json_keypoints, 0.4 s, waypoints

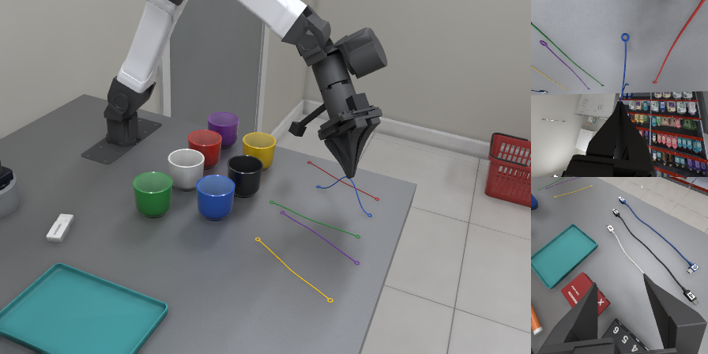R 339 -356 120, 48 50 -72, 77 -63 8, 75. L 536 304 67, 57 -41 -71, 58 82 0, 1. Camera 681 -533 569, -29 79 -53, 92 38 8
{"right": {"points": [281.2, -415.7, 206.1, 302.2, -325.8, 115.9, 375.4, -385.9, 123.1]}, "left": {"points": [467.3, 352.6, 152.5, 542.1, 312.3, 67.1, 529.8, 294.8, 67.2]}}

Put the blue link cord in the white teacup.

{"left": {"points": [425.2, 344.3, 231.5, 501.4, 296.5, 151.4, 488.1, 280.0, 151.4]}}
